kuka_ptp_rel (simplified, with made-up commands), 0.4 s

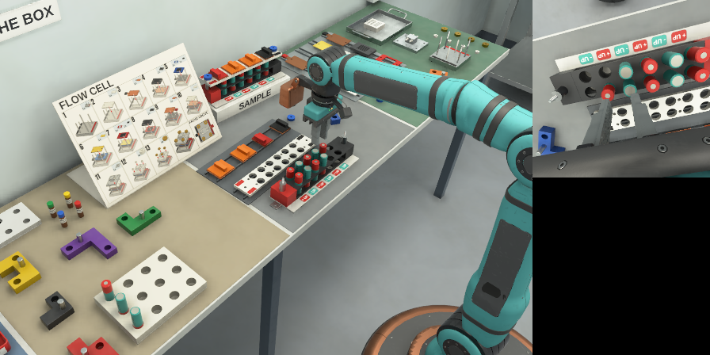R joints -11 -1 104 0 77 -6, 631 115 115, 0 0 -100, -30 95 0, 27. Camera -273 859 1030, 62 -40 -68, -51 -86 3

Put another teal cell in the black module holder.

PTP_REL {A1 -9.63, A2 0.79, A3 -1.51, A4 0.00, A5 0.75, A6 9.63}
